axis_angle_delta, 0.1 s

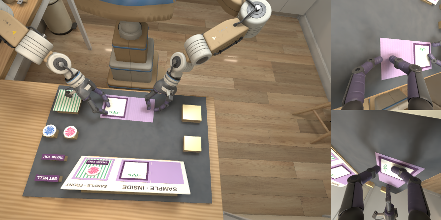R 486 -39 32, 29 54 -79, -94 0 -34, 25, tips 0 -21 146, 0 20 147. L 470 152 28, 41 -39 -82, -2 -91 42, 14, tips 0 16 146, 0 -15 146. Base. Camera 779 151 718, -40 7 -91, -4 99 10

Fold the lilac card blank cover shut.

right position: 0.1 -0.2 -0.5; rotation: -0.81 -0.48 -0.35 0.5; gripper: 3.0; thumb: 0.0 0.0 0.0; index: 0.0 0.5 0.2
left position: -0.1 -0.7 -0.1; rotation: -0.54 0.77 -0.33 0.2; gripper: 1.6; thumb: 0.0 -0.1 0.0; index: 0.0 -0.1 0.1
base: 0.0 0.0 0.0
